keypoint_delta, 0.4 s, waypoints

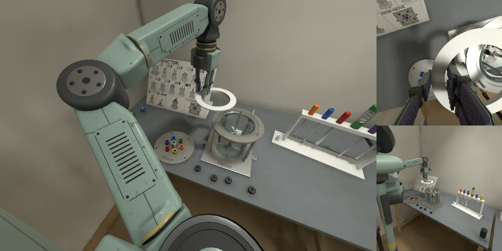R 55 290 496, -1 100 1, 79 1 -61, 25. Base. Head 22 45. Camera 1351, 0 70 71, 100 0 0

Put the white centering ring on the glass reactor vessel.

R568476453520500480483499516 B500500500
